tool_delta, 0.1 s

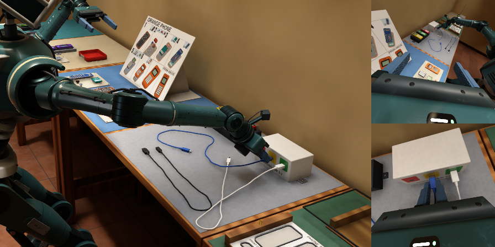R 265 726 1363, 59 74 33, 50 -2 -86, 15. L -307 484 1940, 70 37 -62, -64 -8 -77, 110. Base. Camera 782, 1 41 91, 100 -3 0

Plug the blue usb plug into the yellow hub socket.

R503500503500501500485 L500499501 B500500500
